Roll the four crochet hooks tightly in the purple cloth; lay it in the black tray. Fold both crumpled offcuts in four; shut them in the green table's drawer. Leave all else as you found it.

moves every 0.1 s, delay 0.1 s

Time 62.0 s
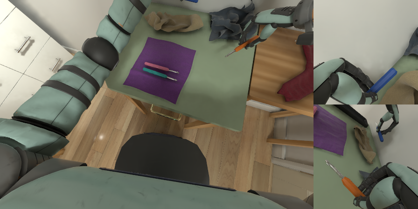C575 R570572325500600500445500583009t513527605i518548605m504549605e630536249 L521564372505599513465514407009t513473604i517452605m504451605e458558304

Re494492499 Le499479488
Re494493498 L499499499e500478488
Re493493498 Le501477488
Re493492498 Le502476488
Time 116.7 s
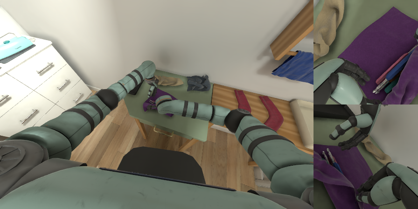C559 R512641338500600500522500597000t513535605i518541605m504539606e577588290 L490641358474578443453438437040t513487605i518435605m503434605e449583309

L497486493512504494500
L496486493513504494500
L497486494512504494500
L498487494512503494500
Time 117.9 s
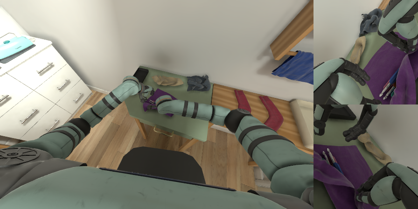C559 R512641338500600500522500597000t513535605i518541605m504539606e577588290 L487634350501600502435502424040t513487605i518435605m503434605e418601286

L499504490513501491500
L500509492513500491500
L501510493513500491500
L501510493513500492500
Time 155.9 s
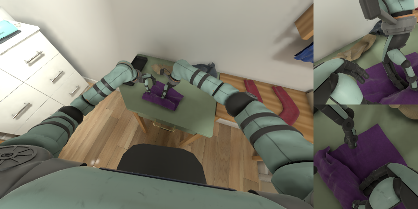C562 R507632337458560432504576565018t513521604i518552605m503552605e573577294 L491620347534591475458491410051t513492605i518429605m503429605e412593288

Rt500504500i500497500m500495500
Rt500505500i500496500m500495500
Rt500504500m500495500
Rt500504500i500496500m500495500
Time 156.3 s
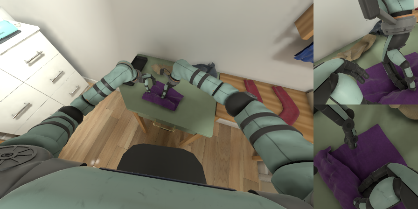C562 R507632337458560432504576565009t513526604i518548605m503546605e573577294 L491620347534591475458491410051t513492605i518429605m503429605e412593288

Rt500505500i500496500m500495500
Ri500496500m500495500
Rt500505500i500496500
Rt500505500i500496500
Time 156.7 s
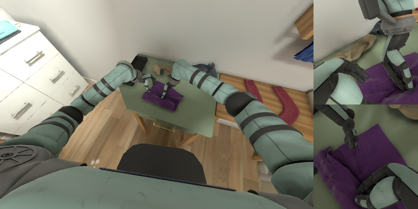C562 R507632337458560432504576565000t513531604i518544605m503540606e573577294 L491620347534591475458491410051t513492605i518429605m503429605e412593288

Rt500505500i500495499
Rt500506500
R501498498t500507500
R501495498t500507499i500498499
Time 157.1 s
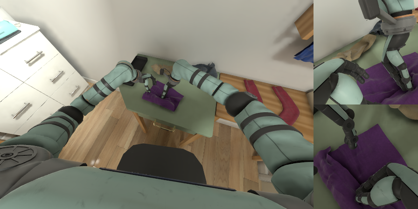C562 R507632337458560432504576565000t513533605i518541605m503539606e573577294 L491620347534591475458491410051t513492605i518429605m503429605e412593288

R501493499t501508497i499495498m501497498
R501492499t501510497i499493497
R500491499
R500491499
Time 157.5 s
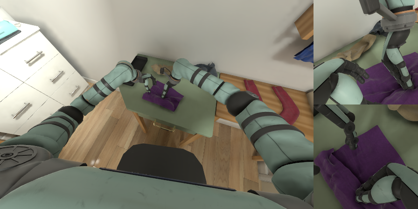C562 R508630337458560432504576565000t512534606i518540605m504539605e574576294 L491620347534591475458491410051t513492605i518429605m503429605e412593288

R500492499t501511497
hold
hold
hold
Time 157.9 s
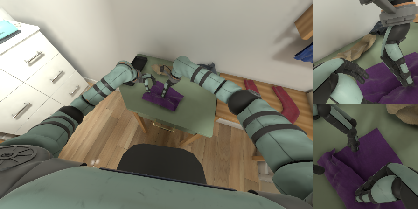C562 R507627337458560432504576565000t512534606i518539604m504538605e574575295 L491620347534591475458491410051t513492605i518429605m503429605e412593288

Rt501503499i499503501m500503500
hold
hold
hold
hold
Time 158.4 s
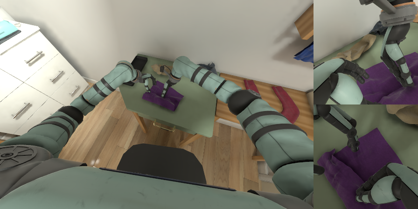C562 R507627337458560432504576565000t512534606i518542606m504542605e574575295 L491620347534591475458491410051t513492605i518429605m503429605e412593288

Ri500499500
hold
Rt501503499
Rt501503499
hold
Rt500503499
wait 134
R506495498504503497500 L500498501i500502500m500502500
R511492498508507493500t500499500i500502500m500504500 L499497503t500496500i500505500m500505500
R513491498509508492500t500488500i500512501m499514501 L499497504i500505500m500505500
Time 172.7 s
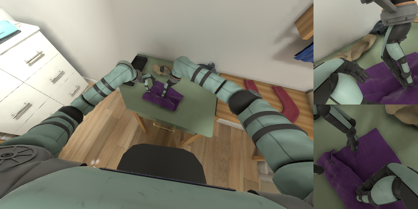C562 R508627337458562434506574567000t512535605i518543606m504542606e576575295 L491620347535591475458491410050t513492605i518429605m503429605e412593288

R512491498508507492500t501483500i500518501m500524502 L499498504t500496500
R512491498508507492500t501480499i500519499m500516499 L501500505501499502500t500497500i500502500
R512492499509507492500i500513499m500511499 L504502507502499503500t500493499i500505499m500503499
R512492499509508492500 L505503508503499504500t500499500i500501500m500501500
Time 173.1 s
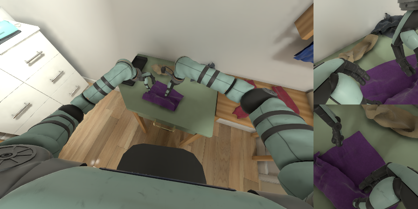C562 R514624337459575448523563574027t513521605i518559606m503561607e584571294 L491620350534591476458491410041t513488605i518434605m503434605e413592290

R512492498508508492500m500503500 L506503507503498504500i500499500
R512491498508507492500 L506503507503498504500m500499500
R512492498509507492500 L505504508503499504500m500499500
R511497498509508493500 L505503508503499504500
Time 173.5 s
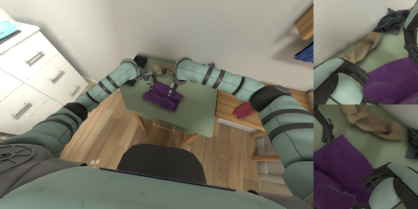C562 R519621338464586464539549578039t513513604i518565606m503565606e589567294 L493622354529594480461492408039t513486605i518435605m504435605e416592292

R511503499508509493500 L505503507503498504500
R511506499508509493500 L504503507503498504500
R512506498508509492500 L504503508503499504500
R511506498508509492500 L505503508503499504500
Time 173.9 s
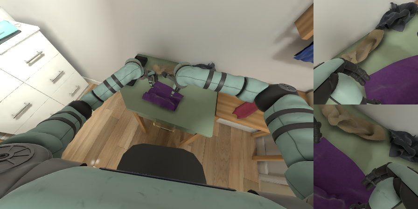C562 R524623338470593480553534577040t513513604i518565606m503565606e591566293 L495625358523596484463494407040t513487605i518435605m503434605e420592294

R511506499508509493500 L505504508503498504500
R511506498509509493500 L505504508503498504500
R511506498509509493500 L505503507503499504500
R511506498508509493500 L505503507503499504500
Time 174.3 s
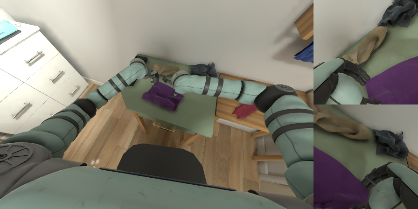C562 R529626338478598496567517572040t513513604i518565606m503565606e591567293 L497627362518598488465495406040t513487605i518435605m503434605e425591296

R510505498508508493500 L505503507503499504500
R506503499505505495500 L503501504
hold
hold
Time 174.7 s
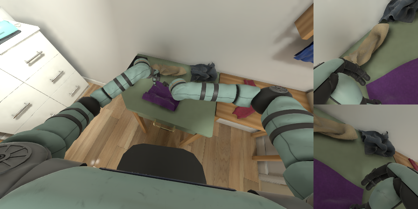C562 R534629339488599509576504565040t513513604i518565606m503565606e589569293 L498629365513599492467496406040t513487605i518435605m503434605e429591298

hold
R500501499499496499500 L499502500
R501504499498492499500 L499505500501499501500
R501505499498491498500 L499505500501500502500
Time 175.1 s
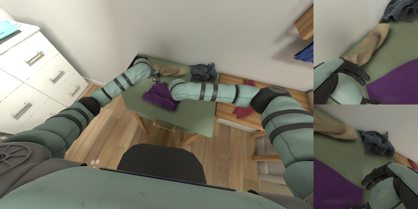C562 R534630339488599508574503567040t513513604i518565606m503565606e589569293 L498630365513599492467497406040t513487605i518435605m503434605e429591298

R501505499498491498500 L499505500
R500505499498491498500 L499505500500500501500
R500505499499491498500 L499505500501500502500
R500505499 L499504500
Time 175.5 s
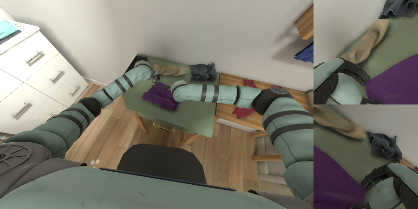C562 R534632339491600503564503577040t513513604i518565606m503565606e590570292 L498633366511599493467496406040t513487605i518435605m503434605e429592297

R500504499500498500500 L499504499
R500503499 L500503499
R500502499 L500503499
R500502499 L500503499
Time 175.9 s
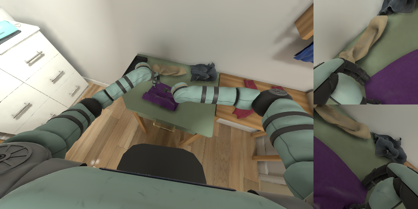C562 R534635339491600502560503580040t513513604i518565606m503565606e591571292 L497635366509599493467497406040t513487605i518435605m503434605e430592297

R500503499 L500502499
L500502499
L500502499
L500502499499500500500
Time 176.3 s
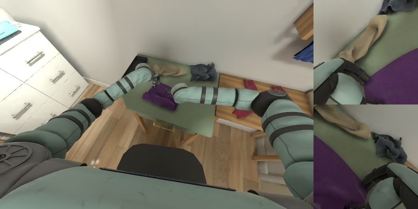C562 R534636339492600503560503580040t513513604i518565606m504565605e591571292 L497636367509599494467497406040t513487605i518435605m504434605e430592297

Rm500501501
Rt500503500i500497500m500498501 Lt500497500i500503500m500501501
Rt500505500i500494500m500496501 Lt500495500i500505500m500504501
Lt500495500
Rt500504500i500494499m500496500 Lt500495500i500505500
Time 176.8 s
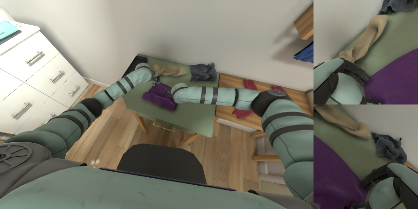C562 R534636339492600503560502580034t513516604i518561606m504563605e590571292 L497636367509599494467498406035t513484605i518438605m504436604e430592297

Rt500504500i500494499m500496500 Lt500495500i500504500m500504501
Ri500495500m500496501 Li500504500m500504501
Rt500504500i500496500 Lt500495500i500504500m500504501
Rt500504500i500496500m500497501 Lt500495500i500504500m500504501
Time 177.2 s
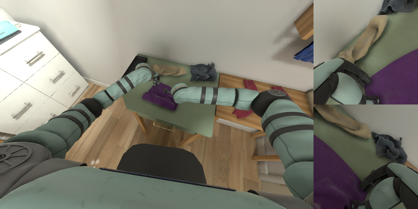C562 R534636339492600503560503580025t513520604i518555605m504559604e590571292 L497636367510599494467498406025t513479605i518443605m504439605e430592297

Ri500495500m500496501 Li500504500m500504500
Rt500504500 Lt500495499i500505500m500504500
Rt499504500i500496500m500497501 Lt500495500i500505500m500504501
Rt499504500i500495500m500497501 Li500505500
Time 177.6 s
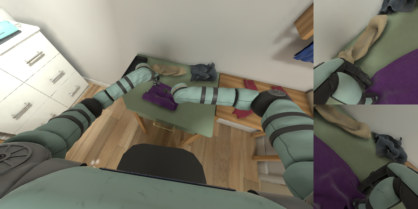C562 R534636339492600503560503580016t513524604i518550605m504554604e590571292 L497636367509599494467497406015t513473604i518448605m504443604e430592297

Rt500504500i500495500m500497501 Lt500497500i500505500m500503501
Rt500504500i500495500m500497501 Lt500496500i500505500m500504501
Rt500504500i500495500m500497501 Lt500495500i500505500m500504501
Rt500504500i500495499m500497501 Li500505500m500504501
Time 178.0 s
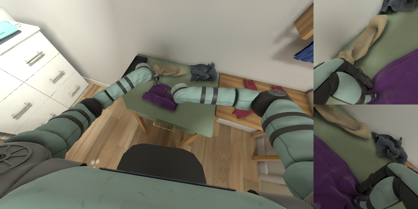C562 R534636339492600503560503580006t513529604i518545606m504550604e590571292 L497636367509599494467497406006t513469605i518454606m504447605e430592297

Rt500505500i500494499m500496501 Lt500495500i500506500m500504501
Rt500505500m500497501 Lt500494500i500506499m500504501
Rt500506500m500496501 Lt500493499i500506498m500504500
Rm500496501 Lt500496499i499504499m500504500
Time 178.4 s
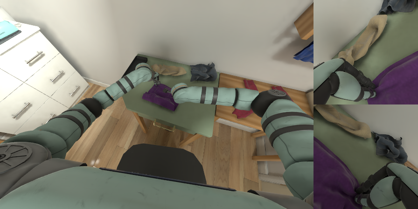C562 R534636339491600503560503580000t513531605i519542605m504545605e590571292 L497636367509599494467497406000t513466606i519456606m504453605e430592297

Rt500502499m500496500 Lt500498499i499504499m500504501
Rm500495500 Lm500504501
Rt500510497m500499499 Lm500504500
Rt501517494i498493497m500498498 Lt500497499m500505500
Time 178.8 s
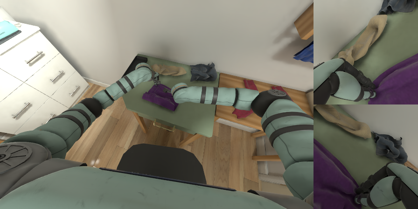C562 R534636339491600503560503580000t513530605i519541605m504540605e590571292 L497636367509599493467497406000t513467606i518457606m504457605e430592297

Rt502524491i498489495m500496497 Lt500495499i499504499m499500500
Rt502524490i498487494 Lt501487496i499508497m500501499
Lt502479493i498512495m500503498
Lt502475490i498515493m501506497
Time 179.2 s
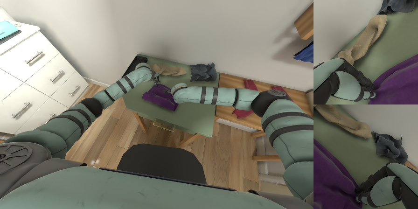C562 R534636339491600503560503580000t512533605i518542605m503541605e591571292 L498636367509599493467497406000t513467606i518458606m503458605e430592297

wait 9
L500501499
hold
hold
hold
R501500499
hold
hold
hold
hold
R500500499
hold
hold
R500497499501499500500 L499496497501500499500
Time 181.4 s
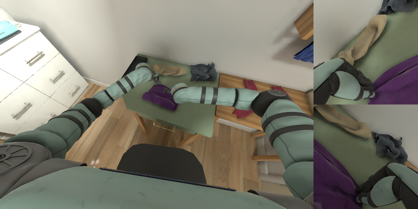C562 R534636339491600503560503580000t512534605i517542605m503541605e591571292 L497636366509599493467497406000t512466606i517458605m505459605e430592297

R500494498502498500500 L498492495501501498500
R500492498502498500500 L498488495501501498500t503477490
R500491497503498499500t503522491 L497486494502501497500t503480492i499512495m499505497
R499489495506497499500 L496485490504502496500t502486495i499509497m499503498
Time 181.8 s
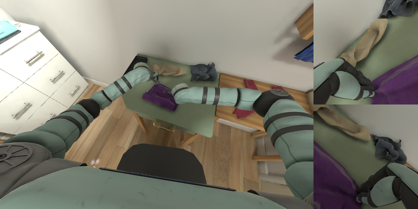C562 R534634338491599505558501581000t512534605i517542605m503541605e592571291 L497632365512599495466499406000t512465605i517459605m505458605e428593296

R497489493508496498500 L494483487506503495500t502488496i500507497
R496489491509495497500 L494482486507504494500i501508497
R496489491509495497500e503506495 L493483485508504494500t502485495i500509497
R497491491509496498500e504513491 L493485484507504495500t502483494i499509496m501505498
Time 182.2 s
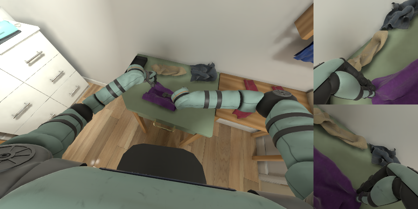C562 R533629336494598517552489584000t512534605i517542606m503541605e593570291 L495626360520598504462511408000t511463605i518462604m503458605e420594292

R497492490508496498500e504517489 L493488483507504495500t503484494i498508496m500505498
R497492489508495498500e504518488 L492490483507503496500t503483493i497510495m500506497
R496492490508495497500e503517488 L492490483506503496500t504482492i497511495m500507496
R496493490508495497500e502514490 L492492484506503496500t502503501i499496501m501500500
